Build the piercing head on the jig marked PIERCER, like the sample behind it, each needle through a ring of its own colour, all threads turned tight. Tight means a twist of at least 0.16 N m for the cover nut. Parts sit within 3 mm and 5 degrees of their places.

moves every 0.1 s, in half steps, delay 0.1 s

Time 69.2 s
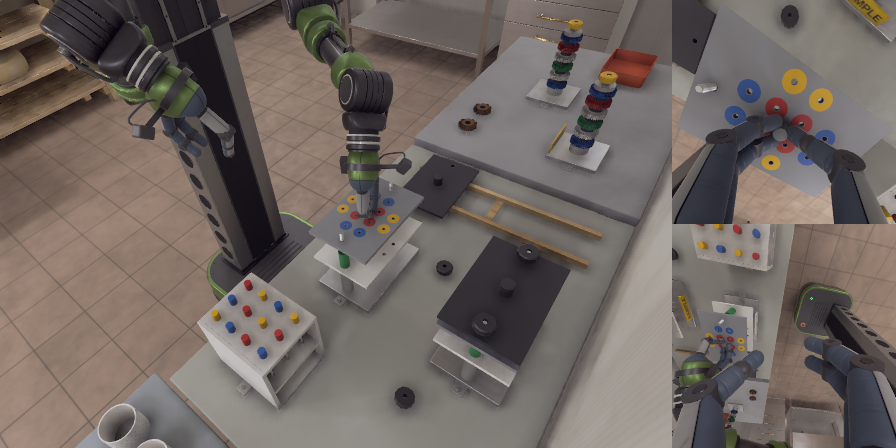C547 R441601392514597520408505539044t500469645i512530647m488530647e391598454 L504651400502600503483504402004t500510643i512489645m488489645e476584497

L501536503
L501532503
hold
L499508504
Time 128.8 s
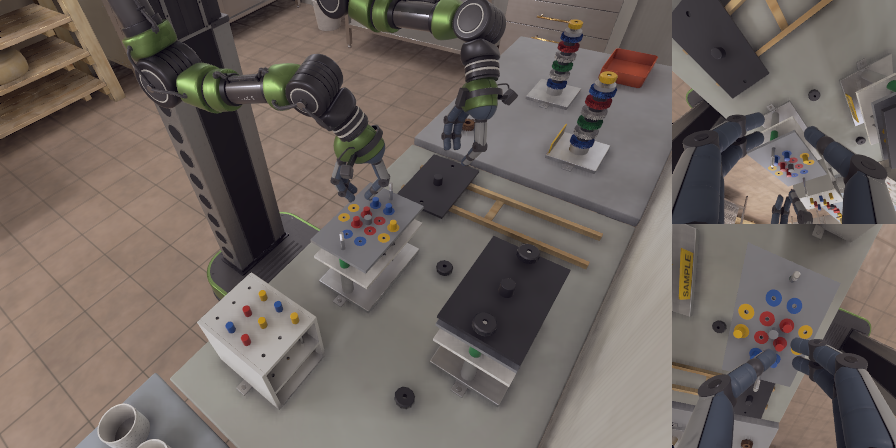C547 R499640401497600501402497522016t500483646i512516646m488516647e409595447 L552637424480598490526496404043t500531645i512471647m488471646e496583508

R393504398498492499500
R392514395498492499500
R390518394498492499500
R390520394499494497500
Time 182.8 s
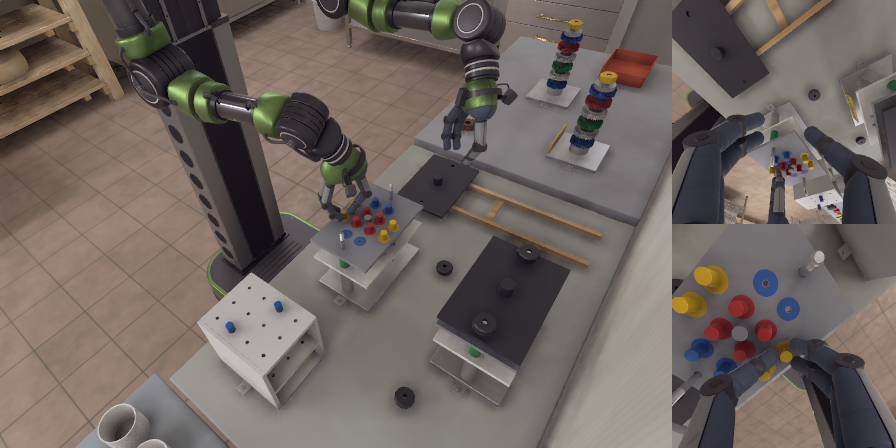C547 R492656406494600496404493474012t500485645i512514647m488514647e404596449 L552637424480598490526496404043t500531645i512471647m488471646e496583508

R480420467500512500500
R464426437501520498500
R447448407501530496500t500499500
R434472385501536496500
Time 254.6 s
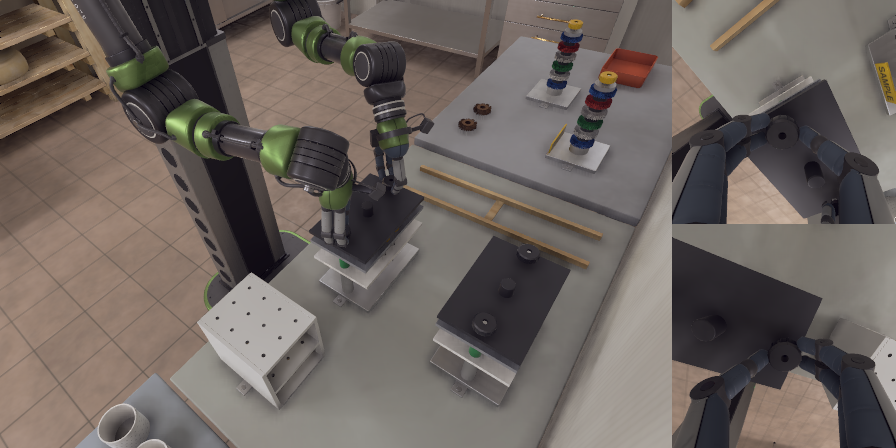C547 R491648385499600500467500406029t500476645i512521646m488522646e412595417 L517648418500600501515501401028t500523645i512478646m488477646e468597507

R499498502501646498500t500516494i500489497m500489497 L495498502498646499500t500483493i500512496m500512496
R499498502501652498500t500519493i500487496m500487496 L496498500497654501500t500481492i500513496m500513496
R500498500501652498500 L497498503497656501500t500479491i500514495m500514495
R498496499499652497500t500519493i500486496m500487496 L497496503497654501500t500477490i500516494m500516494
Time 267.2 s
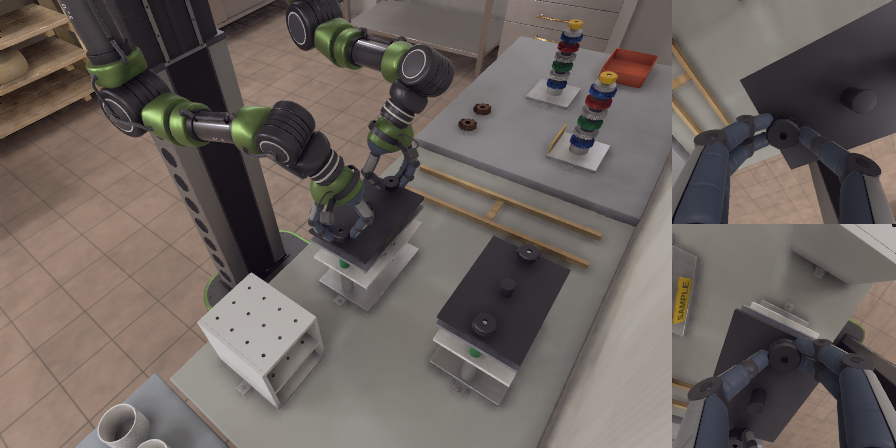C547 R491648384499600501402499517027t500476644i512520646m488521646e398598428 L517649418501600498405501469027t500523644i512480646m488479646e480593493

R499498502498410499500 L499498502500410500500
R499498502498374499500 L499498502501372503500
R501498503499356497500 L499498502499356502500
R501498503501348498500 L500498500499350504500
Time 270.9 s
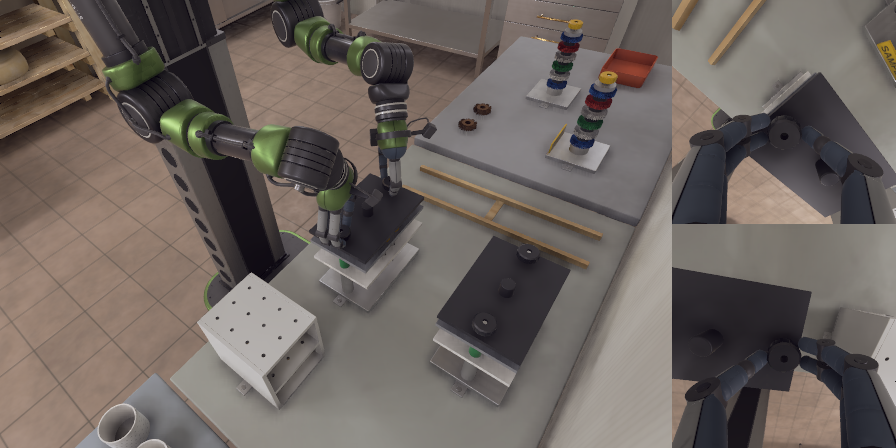C547 R491648385500600499467499406033t500474645i512523646m488524646e413595417 L517649418500600501515501401035t500527645i512477646m488475646e468597507

R499498502500558500500t500524490i500480493m500481493 L496500500498558499500t500473489i500521493m500521493
R499498502500608500500t500524490i500480493m500480493 L496498500501606498500t500476489i500520493m500520493
R500498500501636498500 L496498500499636497500t500475489i500521492m500521492
R500498500501648498500m500480493 L495498502498648499500t500476490i500520493m500520493
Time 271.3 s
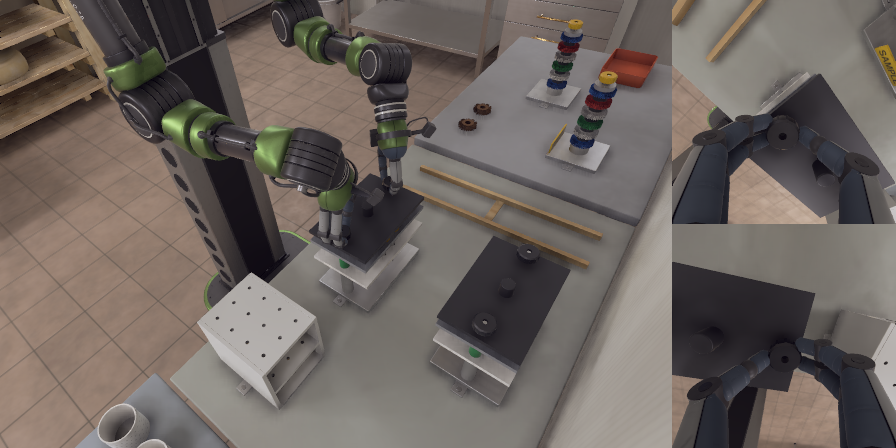C547 R491649385499600499448499415026t500478643i512520645m488521645e409596419 L517649418500600501494501400026t500522644i512480645m488479646e470597505

R499498502501652498500t500524490 L497498503497654501500m500519493
R499498502501652498500 L497498503497654501500t500477490i500519493
R497498501501652496500 L497498503497652501500
R500496500500628496500t500514496i500489497m500489497 L497496503499630502500t500487496i500511497m500510497
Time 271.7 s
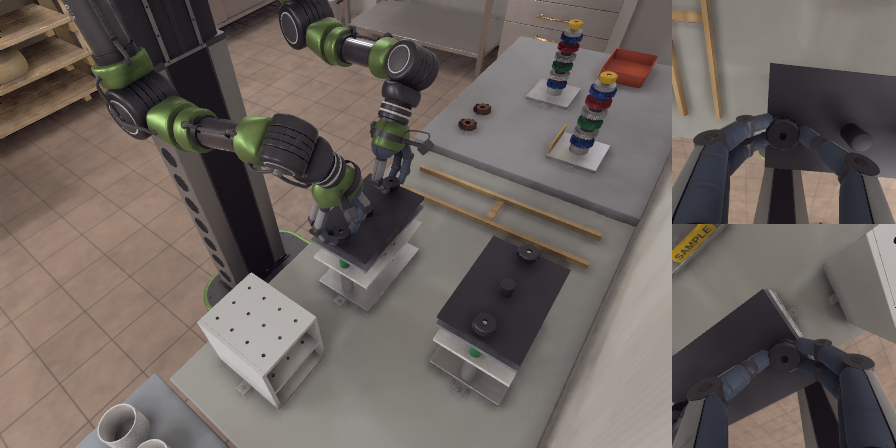C547 R491649384498600500402498479026t500477643i512520646m488520645e400597426 L517649418502600500424501435026t500522644i512480646m488479646e477595497

R499496502500584496500t500501500i500499500m500499500 L497496503499586504500t500499500i500501500m500501500
R499498502499522497500t500499500i500501500m500501500 L499496502501524503500t500501500i500499500m500499500
R499498502499454497500t500498500i500502500m500502500 L499498502501454503500t500502500i500498500m500498500
R499498502498400499500 L499498502502402501500
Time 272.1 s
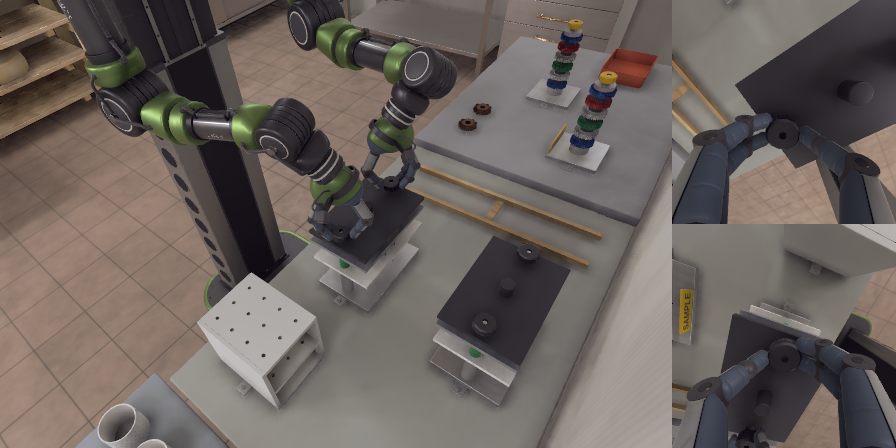C547 R491648384500600501402500522029t500476644i512522646m488522646e397598428 L517649418501600498404500474029t500524644i512478646m488477646e481593492

R499498504498368499500 L499498502499368502500
R501498503499352497500 L497498501499354502500
R501498503501348498500t500501499 L497498501499348502500
R501496503501346498500 L498498499499348502500
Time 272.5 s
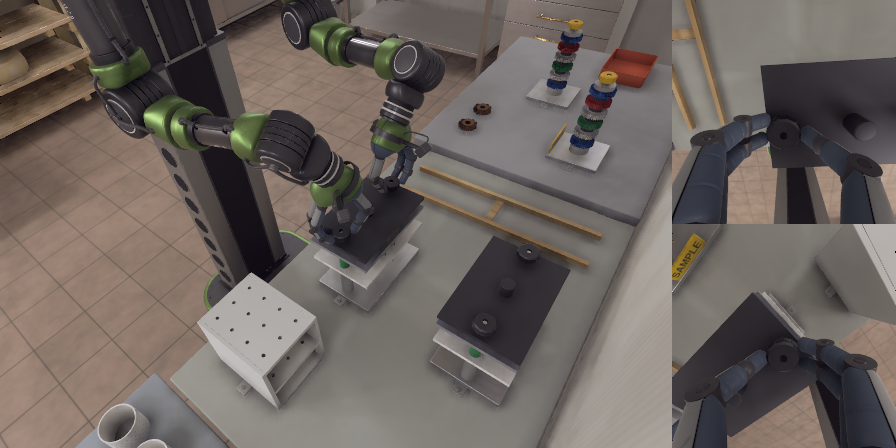C547 R490649385499600500411499455032t500474644i512523646m488523646e404597423 L517649418501600500443501418032t500526644i512477646m488476646e473596502

R500496500501348498500t500502499 L498498499498350499500
R499496502503364499500 L501498498496364499500t500499499
R499496502503404499500 L499496497496406499500
L499496497496448499500
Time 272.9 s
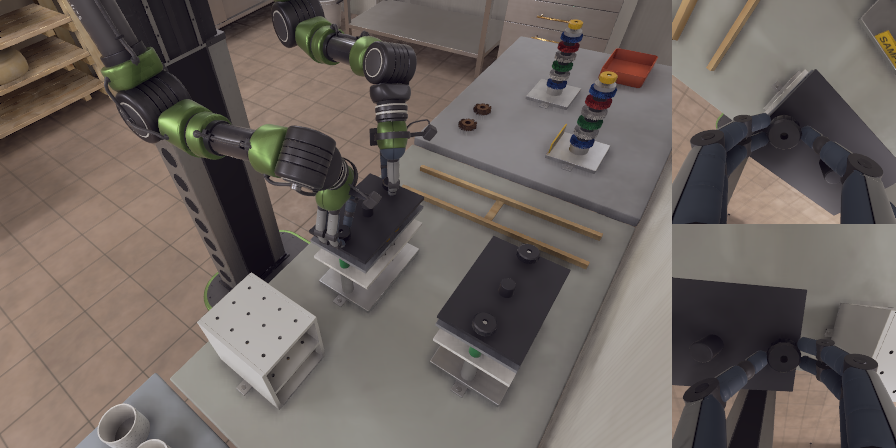C547 R491648385500600499468499405032t500474643i512523646m488523646e414594416 L517649418500600501517501401032t500526644i512477646m488476646e468597508

R497498503502478501500
Lt500499500
Rt500501500
Li500500499
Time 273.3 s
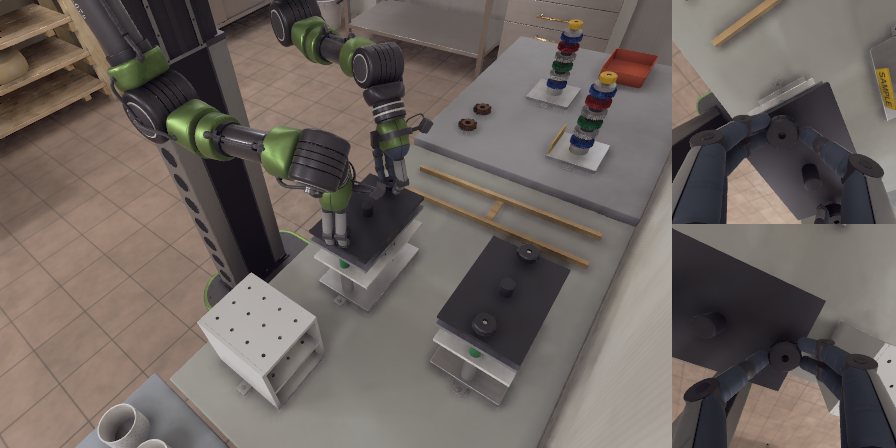C547 R491648385500600500484500401031t500475643i512523646m488523646e416594415 L517648417500600500531500405031t500524644i512477646m488476646e467597508

Rt500497502 Lt500499502i500499500m500504500
R499500502500502500500t500507499i500493498m500493498 L497500501500502500500
R499500502500518500500t500512497i500489497m500489497 L497500503500516500500t500498502i500499501m500499501
R499500502500556500500 L497500503500554500500t500496499i500504500m500503499
R499498502500598500500t500514495i500488496m500488496 L497500503500596500500t500490496i500509498m500508497
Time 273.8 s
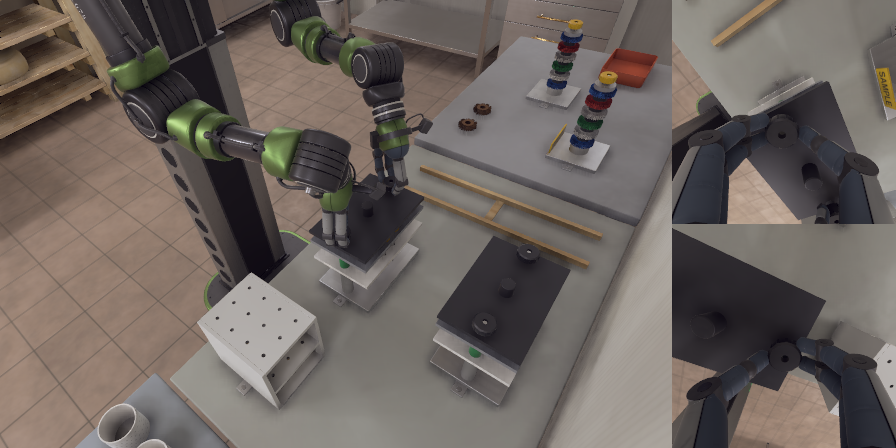C547 R491648385500600500479500402027t500477644i512521646m488521646e415594416 L517649417500600500527500404031t500524646i512475646m488476647e467597508

R499498502500628500500t500515495i500487496m500487496 L497500503500628500500
R499498502500644500500t500518493i500485495m500485495 L497498501498646499500t500490496
R499498502501652498500t500519493i500484495m500484495 L497498501497652501500t500488496i500508498m500508498
R499498502501654498500t500522491i500483494m500483494 L497496501497654501500t500484494i500511497m500511497
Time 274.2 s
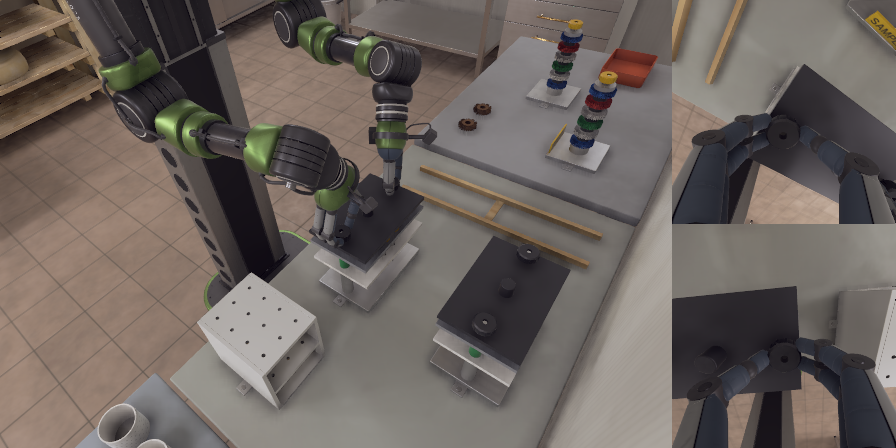C547 R491649385499600500431499428026t500477644i512520645m488521645e408596420 L517649418501600501473501404028t500523645i512478646m488478645e471597504

R500498500501652498500t500523490i500482493m500482493 L497496501497654501500t500481492i500514495m500514496
R500498500500642496500t500517493i500486495m500486495 L497496501499644502500t500484494i500511496m500511497
R500498500500602496500t500506499i500495499m500495499 L499496502499604502500t500495499i500504499m500504499
R499498502498550495500t500499500i500501500m500501500 L499496502499552502500t500501500i500499500m500499500
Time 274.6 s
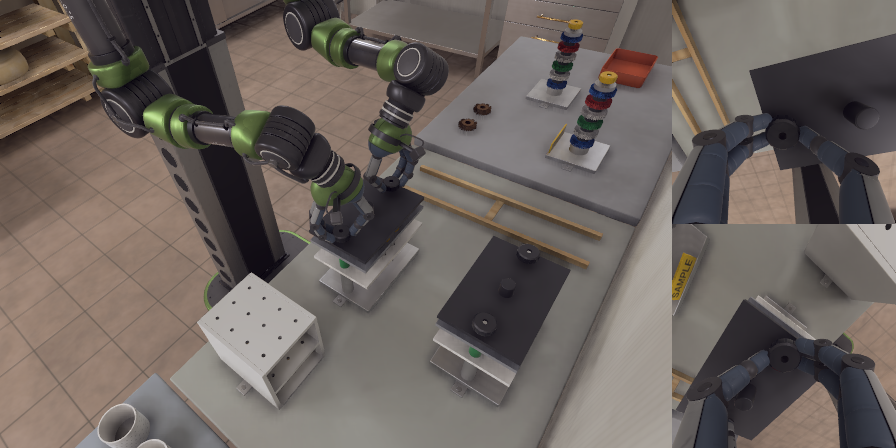C547 R491649384499600501400499509026t500477643i512520645m488520645e398598427 L517649418502600499408501461027t500522644i512479646m488479646e480593493

R499498502499478497500t500498500i500502500m500502500 L499496502499480502500t500503500i500498500m500498500
R499498502498420499500 L500498500501420503500i500498500m500498500
R499498502497378501500 L499498502501378503500
R501498503498358499500 L497498501499358502500
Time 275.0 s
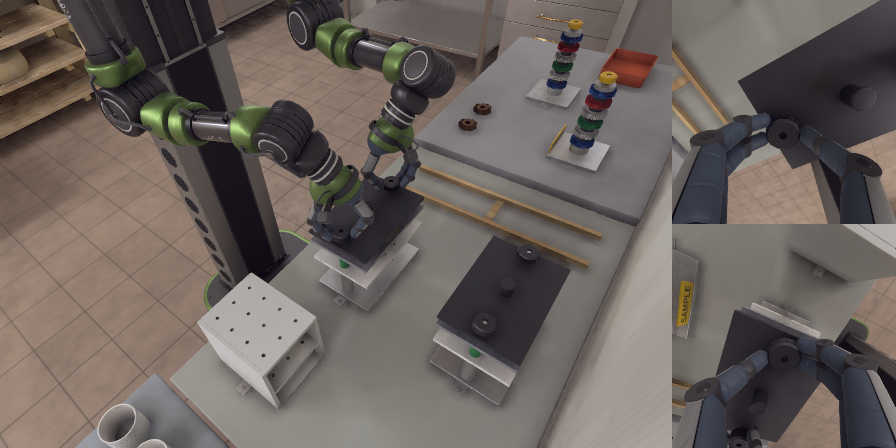C547 R491649384500600501400500508031t500474644i512522646m488522646e398598427 L517649418501600499408500460032t500525644i512477646m488476646e480594494

R500498504501348498500 L497498501500350500500
R501496503501346498500 L497498501498348499500
R499496502501346498500 L498496499498348499500
R500496500501352498500t500497502i500502501m500500501 L500496500496354500500t500503502i500501501m500501501
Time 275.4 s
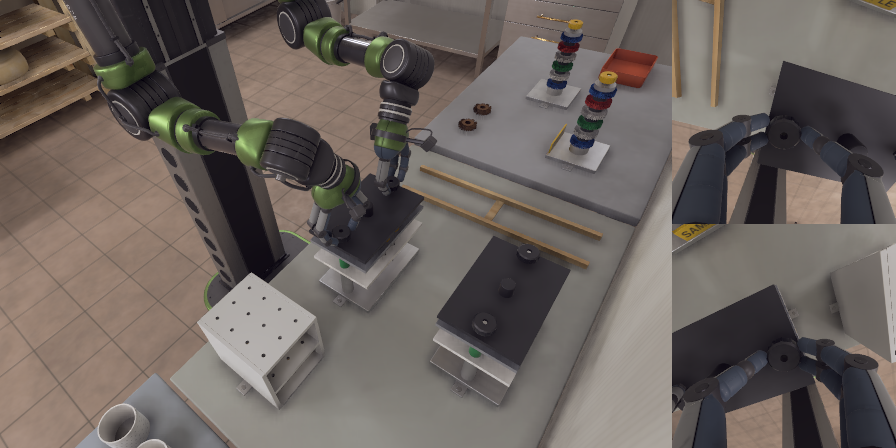C547 R490649385499600499430499428032t500474644i512523646m488522646e408596420 L517649418500600502472502404033t500526644i512476646m488476646e470597505

R501496503503388499500t500505500i500496500m500496500 L499496497496390500500t500500501i500501500m500500501
R501496503503438499500t500516496i500488497m500488497 L499498497496438500500t500491498i500507499m500506499
R499498502502508501500t500527489i500479492m500480492 L498498499498508499500t500479493i500515495m500515495
R499498502502570501500i500480492m500479492 L496500500498570499500t500473488i500522492m500522492
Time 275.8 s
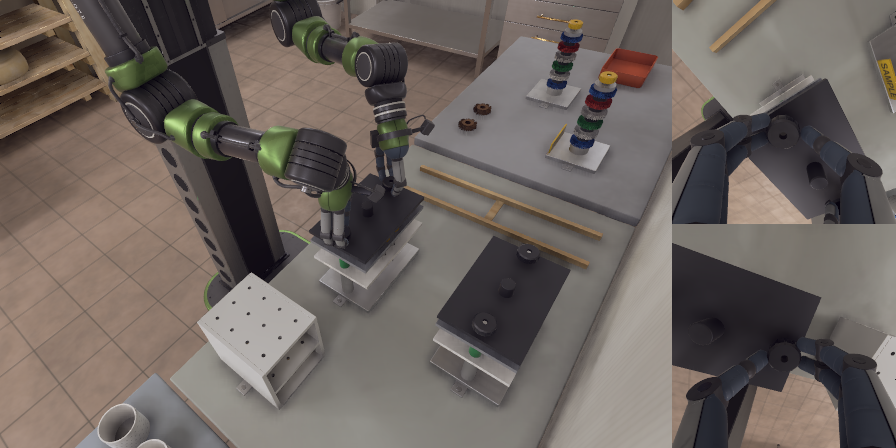C547 R491649385500600500479500402027t500477644i512521646m488521646e415594416 L517649418499600500527500404029t500524644i512478646m488477646e467597508

R499498502502616501500t500524490i500479493m500478492 L496498500499616497500t500476489
R499498502501640498500t500523491i500480494m500479493 L496498500498640499500t500476490m500520493
R500498500501650498500t500517494i500485496m500484495 L496498500498650499500
R499498502501652498500t500516494i500486495m500485495 L497498503497654501500t500477490i500519493m500519493
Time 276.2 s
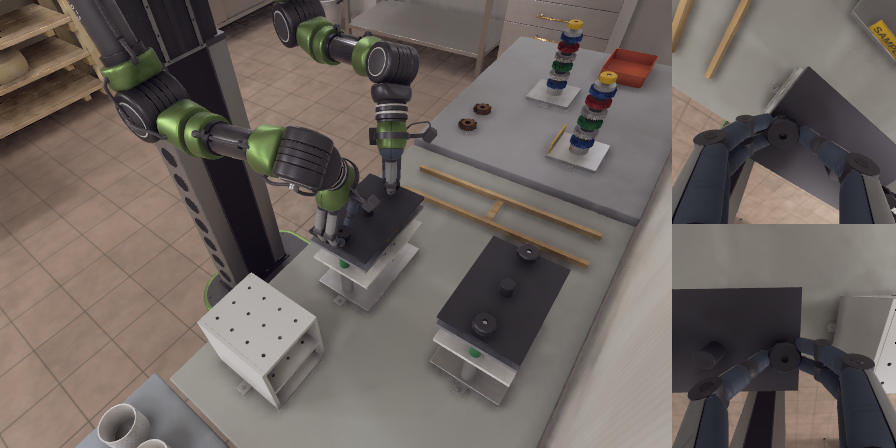C547 R491649385499600500429499430026t500477644i512520646m488520646e406597422 L517649418501600501471501404026t500522644i512480646m488479646e472597503

R500498500501652498500t500518494i500485495m500484495 L497496503497654501500t500478491m500518494
R500498500501650498500 L497496503499652502500t500479492i500518494m500517494
R500496500500620496500t500509497i500493498m500492498 L497496503499620502500t500490497i500509498m500508498
Rt500501500i500501500m500501500 Lt500501500i500500501m500500501
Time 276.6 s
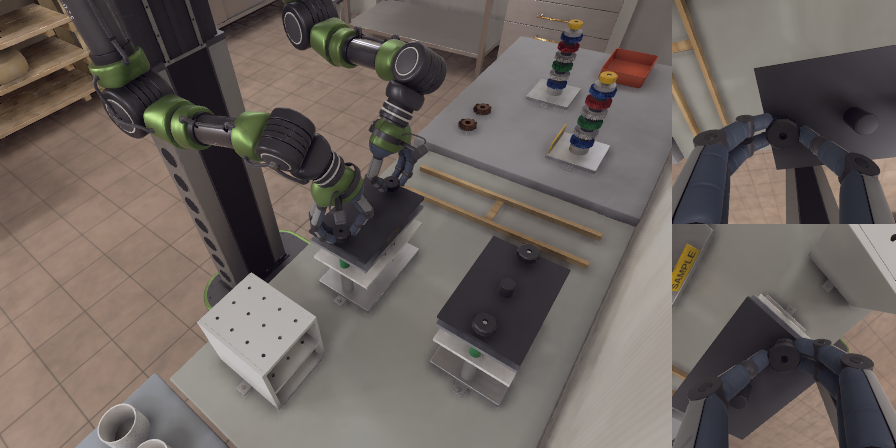C547 R491649384498600501400498494026t500477644i512520646m488520646e399597426 L517649418502600500415501447026t500522644i512480646m488479646e478594496

R501498503500506496500t500499500i500502500m500502500 L497498501499506502500t500502500i500499500m500499500
R499498502499440497500t500497500i500503500m500502500 L497498501499442502500t500502500i500498500m500498500
R499500504500392500500i500501500 L500500500499392502500i500499499m500499499
R499498504498364499500 L500498500499364502500
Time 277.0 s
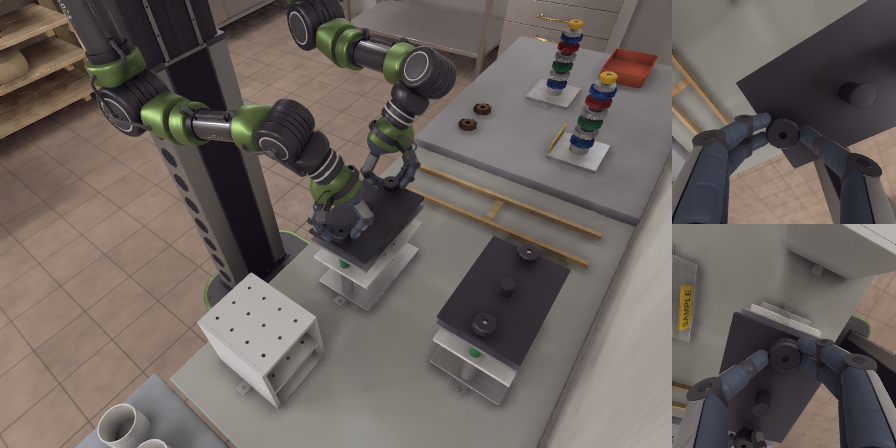C547 R491649384500600501400500506032t500474644i512523646m488523647e398598427 L517649418501600499409500459031t500525644i512477647m488476646e479594495

R501498503501352498500 L500498500499352502500
R501496503501346498500 L498498499499348502500
R501496503501346498500 L498498499498348499500
R499496502501348498500 L498496499498350499500
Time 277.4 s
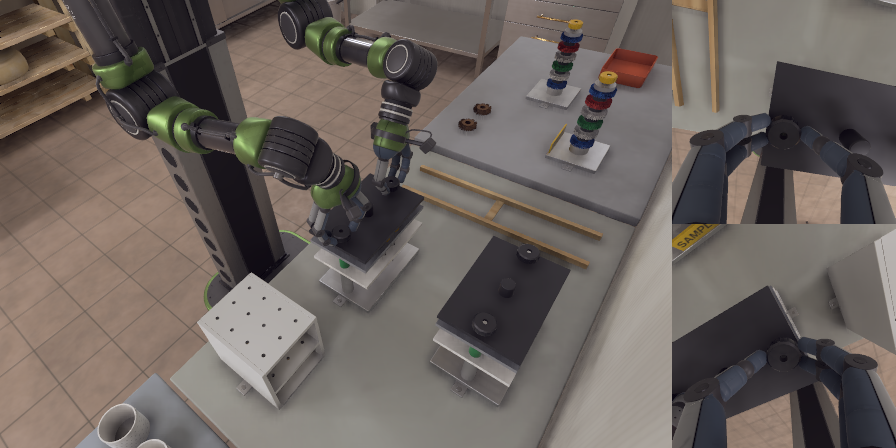C547 R490649385499600500425499434033t500473644i512523646m488523646e407596420 L517649418500600501465501406032t500526644i512477646m488476646e471597504

R499496502503370499500t500502500 L498496499496372499500
R501496503503414499500t500501500i500503500m500503500 L499496497496414500500
Lt500499499
hold
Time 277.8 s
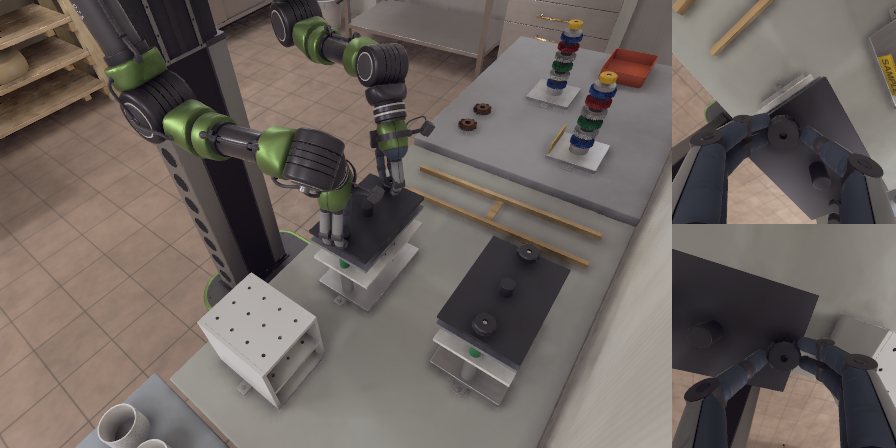C547 R491648385500600500479500402033t500474644i512524646m488524647e415594415 L517649418500600501528501404032t500526644i512477646m488476646e467597508

Rt500499501 Lt500499500
Rm500501500 L497498501
Rt500499501
R497500501t500504500i500496500m500495500 Lt500498502i500498501m500503501
R497500501500502500500t500504500m500495500 L499498502501504498500
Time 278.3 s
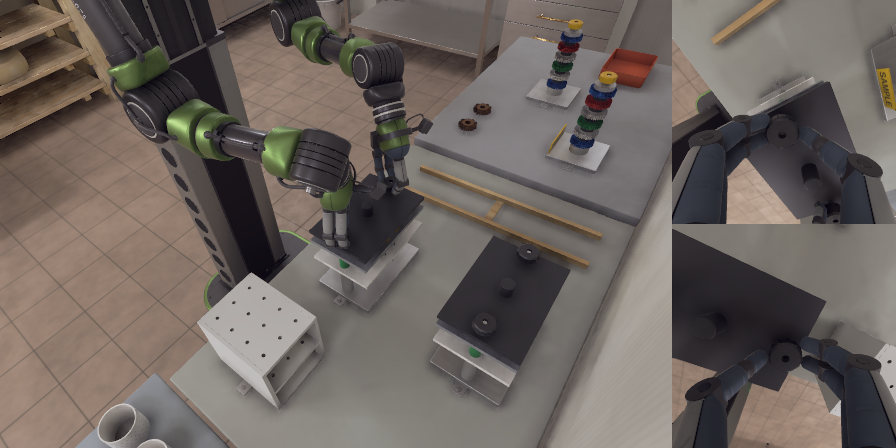C547 R491648385500600500483500401036t500473645i512526646m488526647e416594415 L517649417500600500532500405031t500525644i512476646m488476646e467597508

R497500501500522500500t500504500i500496500 L497500501501524498500t500500501i500499500m500500501
R497500501500564500500t500505499i500496499m500496499 L497500503501564498500t500495498i500506499m500504499
R497500501500604500500t500512496i500492498m500491497 L499500504500604500500t500491496i500510497m500508497
R499500502500634500500t500517493i500489496m500487495 L497498503498632499500i500508498
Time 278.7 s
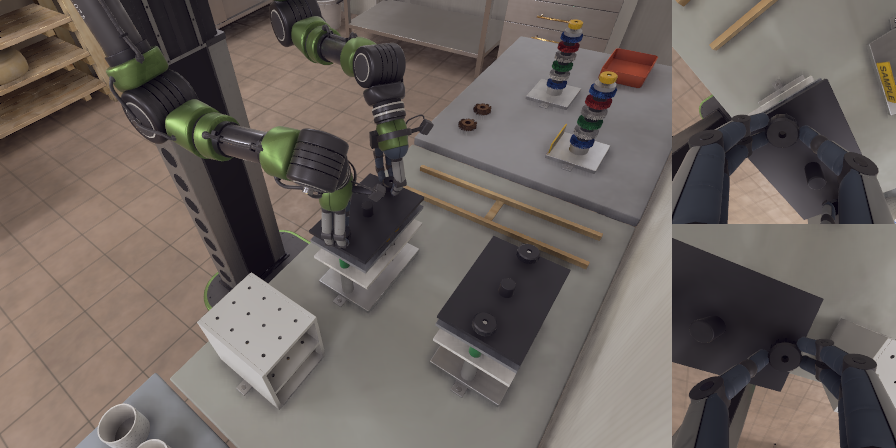C547 R491649385500600500473500404030t500476645i512522646m488523647e414594416 L517649417500600501521501402031t500524645i512476646m488477647e468597508

R500498500501646498500t500517493i500488496 L497498501496648500500t500489496i500507498
R500498500501652498500t500520493i500486496m500485496 L497498501496654500500t500485495i500509497m500509497
R498496499501654496500t500522492i500484495m500483495 L497498501496654500500t500481493i500512496m500512496
R498498499501652496500t500522491 L497496501497652501500t500478491i500515495m500515495
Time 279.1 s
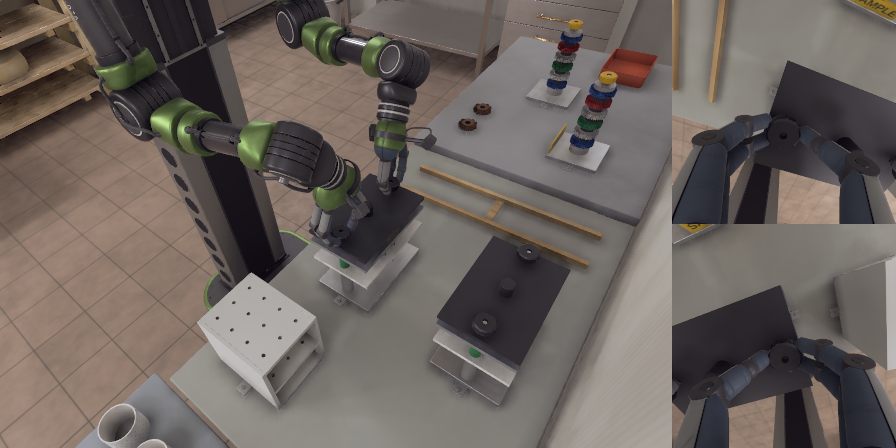C547 R491649385499600500410499456026t500478644i512521646m488521646e402597424 L517649418501600500442501419027t500523644i512479646m488479646e475596500

R500496500500636496500t500515495i500490497m500489497 L497496501497636501500t500486495i500510497m500510497
R500496500500592496500t500504499i500498499m500498499 L497496501499594502500t500497499i500502499m500502499
R499496502499536497500t500499500i500502500m500502500 L499496502499538502500t500502500i500499500m500499500
R499498502499466497500t500498500i500503500m500503500 L500496500501468503500t500503500i500498500m500498500
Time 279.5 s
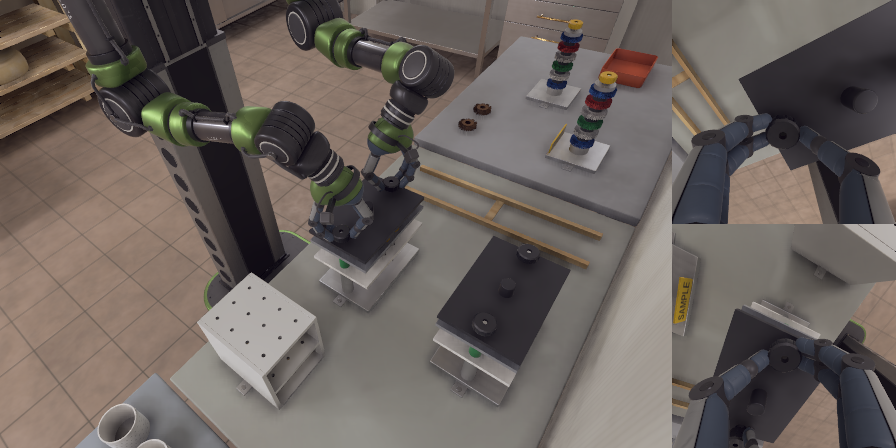C547 R491649384500600501402500520028t500477645i512522646m488522646e397598428 L517649418500600498404500472029t500523644i512478646m488478646e481593492

R499498504498412499500t500498500 L500496500502412501500
R499498504498374499500 L497498501502374501500
R499498502498356499500 L497498501502356501500
R499498502499348497500 L497498501499348502500
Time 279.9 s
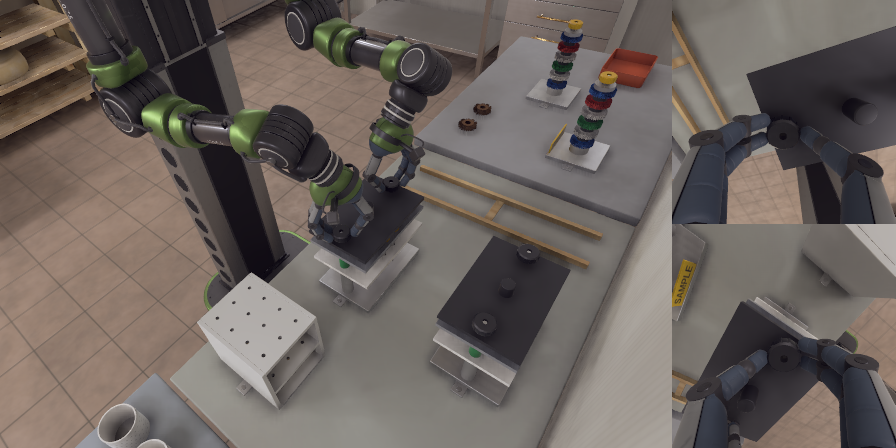C547 R491649385499600500402499478033t500474645i512524646m488524646e401597425 L517649418501600500425501434033t500526644i512477646m488476646e476595499

R502496501501346498500 L500498500497348501500
R502496501501348498500t500500499 L497498501497348501500i500499500m500499500
R501496503503358499500t500499500i500497500m500497500 L498498499498358499500t500503501i500502501m500502501
R499496502503398499500t500502500i500499500 L499496497496398499500t500499500i500501500m500501500
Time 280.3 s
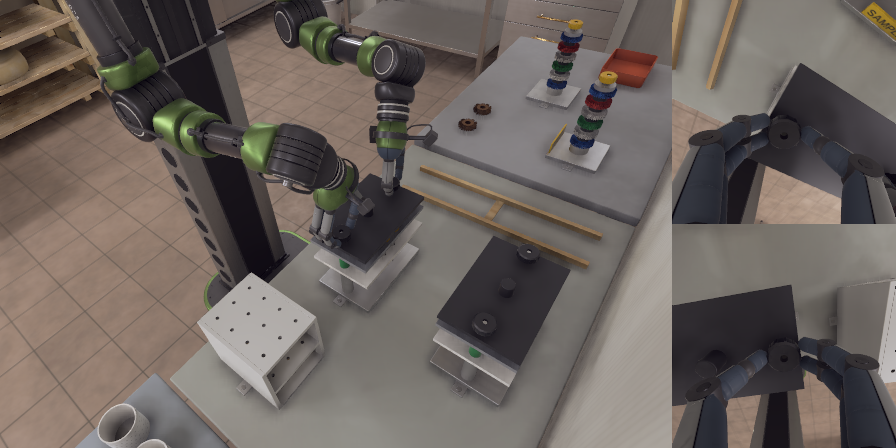C547 R491649384500600499449499414033t500474644i512524646m488524646e412595417 L517649418500600502496502400033t500526644i512476646m488476646e469597507

R499498504502450501500t500512497i500492498m500491497 L499496497496452499500t500489497i500508498m500508498
R499498504502520501500t500521492i500485495m500484494 L498498499496522499500t500478493i500515495m500516495
R499498502500580500500t500526489i500480493m500480492 L496498500498580499500t500475490i500520493m500521493
R500498500500622500500t500524490 L496498500498622499500t500481493i500516495m500517494
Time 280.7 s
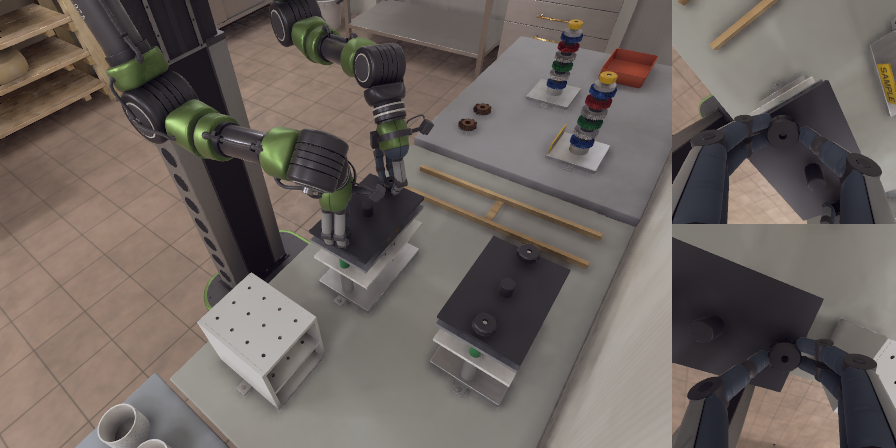C547 R491649385500600500471500404027t500478644i512521645m488521646e413595417 L517649418500600500520500402027t500523644i512479645m488478646e468597508

R498498499501642498500t500524490i500480493m500479492 L496498500498642499500t500484495i500514496m500514496
R498498499501650498500i500481493 L496498500498652499500t500482494m500515495
R498498499501652496500 L497498501497654501500t500479492i500516494m500517494
R500496500501652496500 L497498503497654501500t500477490i500519493m500519493
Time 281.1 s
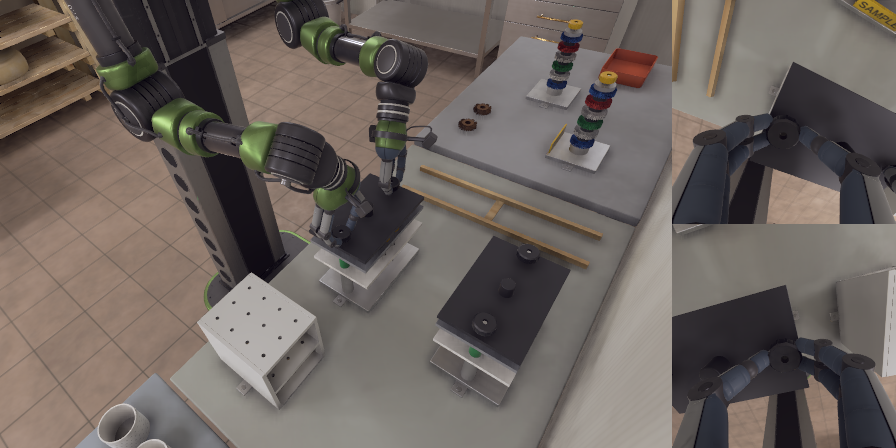C547 R491649385499600500414499449026t500478644i512520645m488520646e403597424 L517649418501600500449501414027t500523644i512480646m488479646e474596501

R500496500501648496500t500521492i500484495m500483494 L497498503497648501500t500482493i500514495m500514495
R500496500500612496500t500509497i500493498m500493498 L497496503497612501500t500493498i500506498m500506498
R499496502498564495500t500499500i500501500m500501500 L497496501499562502500t500501500i500499500m500499500
R499496502497492497500t500498500i500502500m500502500 L497498501499492502500t500502500i500498500m500498500
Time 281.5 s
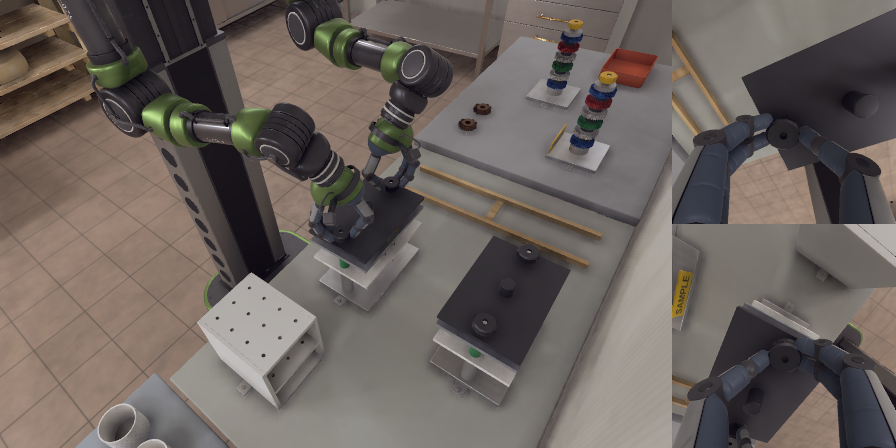C547 R491649384499600502401499513026t500477644i512521646m488521646e398598427 L517649418501600498406500465027t500523644i512479646m488479646e480594493

R499498504498430499500 L497498501501430503500t500502500
R499498504499384502500 L499498502502384501500
R499498502500360500500 L500498500501360503500
R499498502501350498500 L500498500500350500500
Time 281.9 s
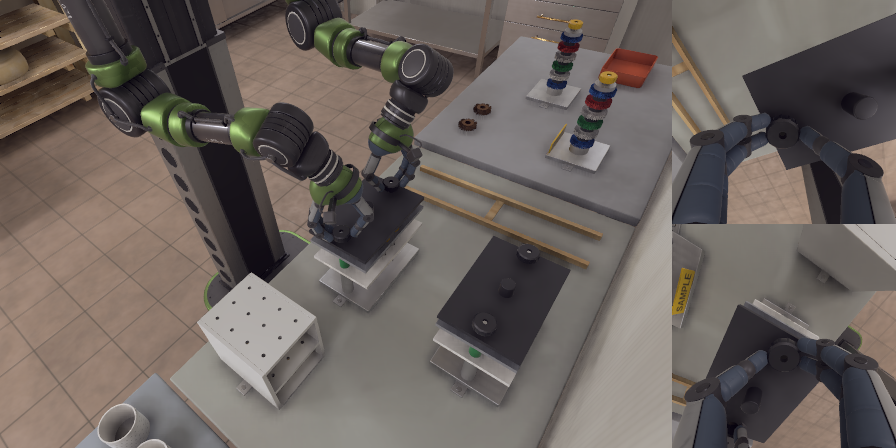C547 R491649385499600500401499485032t500474644i512523646m488523646e401597425 L517649418501600500420500441032t500526644i512477646m488476646e477595498

R500496500501346496500 L498498499498348499500t500499500
R501496503501348496500 L498498499498348499500
R499496502501350498500 L498496499498352499500
R499496502501378498500 L499496497496380500500
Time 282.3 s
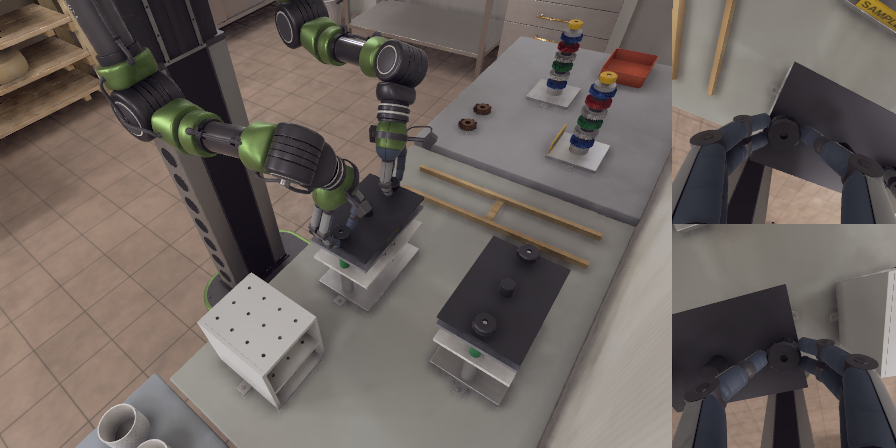C547 R491649385500600499443499418032t500474644i512523646m488523646e411595418 L517649418500600502488502401032t500526644i512477646m488476646e469597506

R499496502502422501500 L499496497494424498500t500498500
R499498502502462501500 L498496499496462499500
Lt500499500
hold
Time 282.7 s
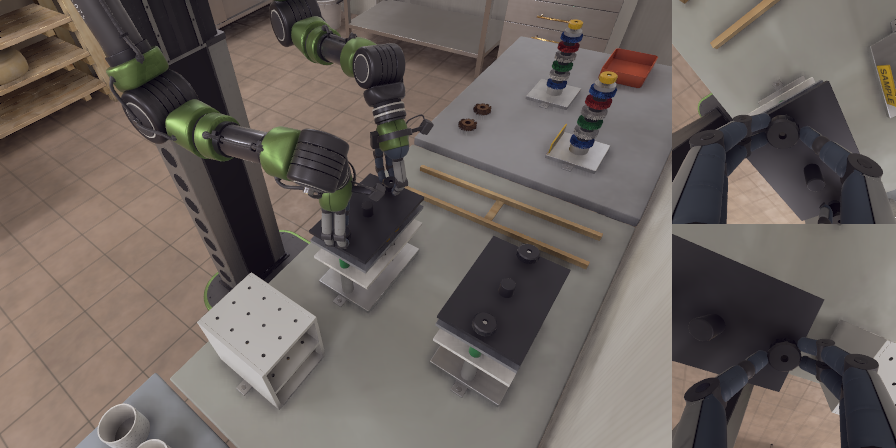C547 R491649385500600500483500402031t500475644i512523646m488523646e416594415 L517649417500600500531500405031t500525644i512477646m488476646e467597509

hold
hold
Rt500498501i500501501m500501501 Lt500502501i500498501m500499501
R499498502500502500500t500501502i500498501m500498501 L499500502500502500500t500498502m500503501
R499498502500512500500 L499500502500512500500
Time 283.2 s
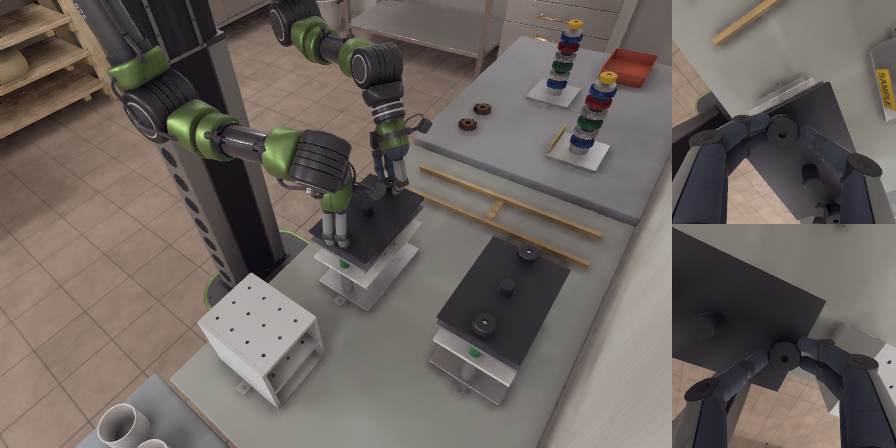C547 R491649385500600500483500401033t500474645i512523646m488523647e416594415 L517649417500600500532500405033t500525645i512476647m488476647e467597508

R499500502500548500500t500503501 L497500501500548500500t500500501i500501500m500501500
R499500502500590500500t500504499i500497499m500496499 L497500503500588500500t500492497i500508498m500507498
R499500502500624500500t500514495i500490497m500488496 L497500501500624500500t500488495i500511497m500510497
R499498502500642500500t500521491i500484494m500483493 L497498501498642499500t500491496i500508498m500507498
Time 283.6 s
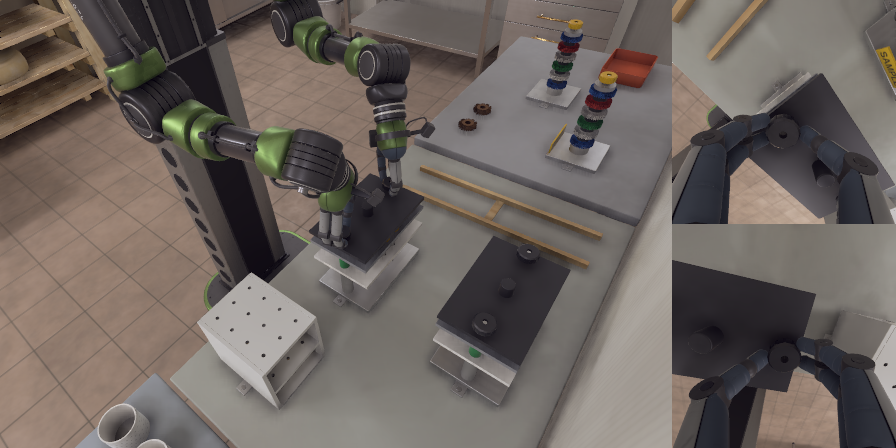C547 R491649385499600500449499414028t500476645i512521646m488522647e411595418 L517649418500600501496501400028t500524645i512478646m488479646e469597507

R499498502501650498500t500517493i500486495m500485495 L497498501498652499500t500491497
R499498502501652498500t500517494 L497498501497654501500t500489497i500508498m500507498
R499496502499652497500i500487496 L497496501497654501500t500485495i500511497m500510497
R499496502499646497500t500515495i500488496m500488496 L497496501497648501500t500486495i500510497m500509497
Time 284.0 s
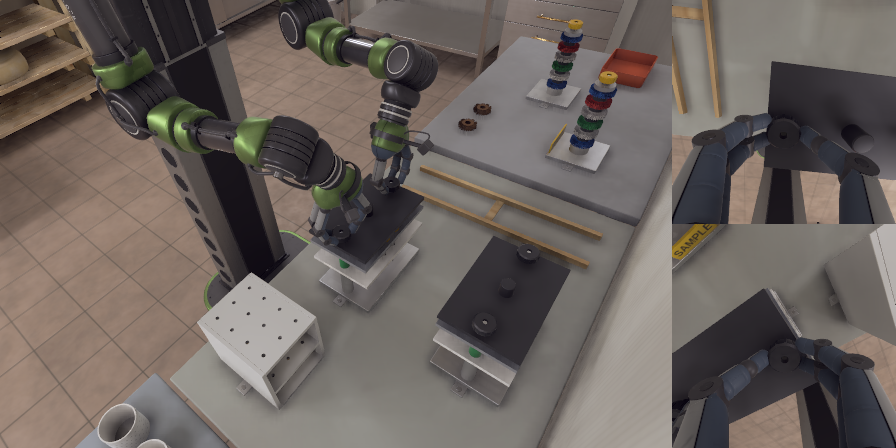C547 R491649384498600501403498477027t500477644i512520646m488521646e401597425 L517649418502600500425501434028t500523645i512478646m488479646e476595498

R499496502498610495500t500506498i500495499m500495499 L497496501499612502500t500495498i500504499m500504499
R499496502498562495500t500499500i500501500m500501500 L497496501499564502500t500501500i500499500m500499500
R499496502499492497500t500498500i500502500m500502500 L498496499499494502500t500503500i500498500m500498500
R499498502498432499500t500497500i500503500m500503500 L500498500500430500500t500503500i500498500m500498500
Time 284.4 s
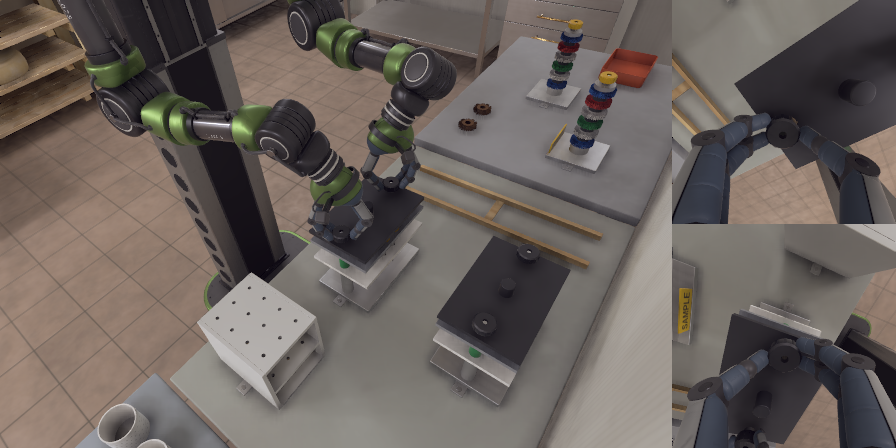C547 R491649384500600501402500522030t500475645i512522646m488522647e397598428 L517649418501600499403500474030t500524645i512477646m488478646e481593492

R499498502498386499500t500498500 L500500500502384501500
R499498502498360499500 L499498502501360503500i500499500
R501498503501350498500 L497498501499352502500i500499500m500499500
R501496503501346498500 L497498501497348501500i500498500m500498500
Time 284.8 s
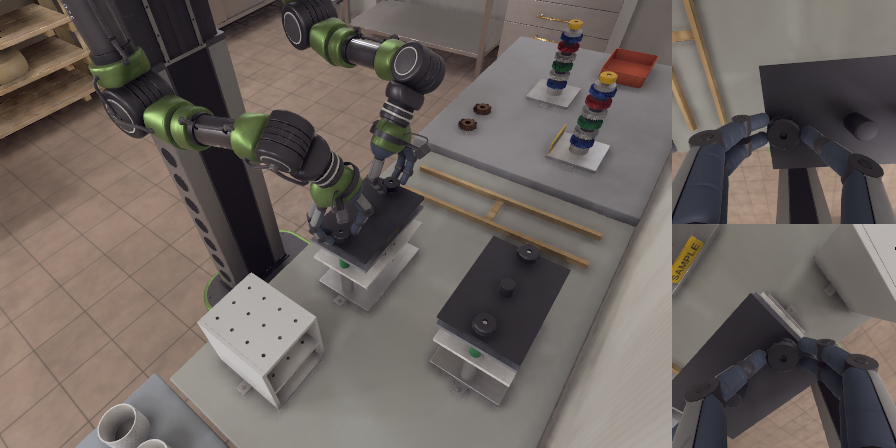C547 R490649385499600500406499466034t500473645i512524646m488524647e400597426 L517649418501600501433501426034t500527645i512475646m488476646e477595498

R501496503501346498500 L498498499498348499500t500500501
R499496502503350499500t500499501m500499500 L498498499498350499500t500501501i500500501m500501500
R499496502503380499500t500503501i500497500m500497500 L499496497496380499500t500497501i500504500m500504500
Lt500501500i500505500
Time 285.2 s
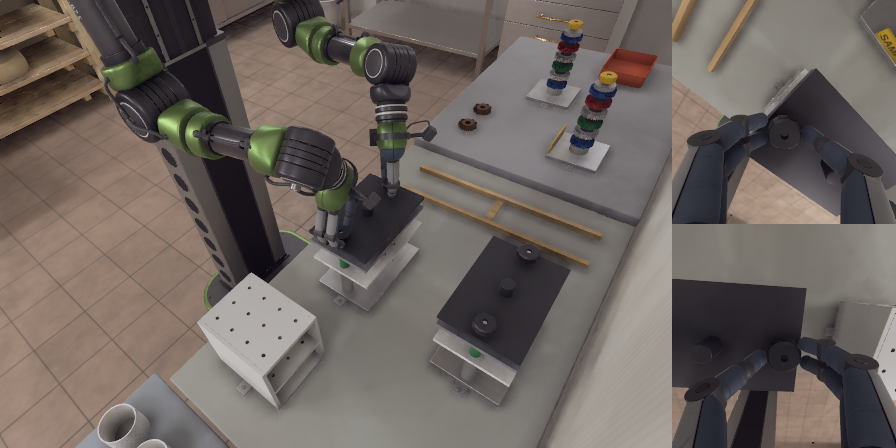C547 R491649385500600499467499406034t500473645i512524646m488524647e413595417 L517649418500600502516502401035t500527646i512475647m488476647e468597507

R499498502502494501500t500505500 L498498499496494499500t500495499i500503499m500503499
R499500502500558500500t500506498i500496499m500495499 L497498501498560499500t500486495i500510497m500510497
R499500502500608500500t500515494i500488496m500488496 L497498501500608500500t500475491i500518494m500518494
R499500502500636500500t500522491i500483494m500482494 L497498501498636499500t500477491m500518494
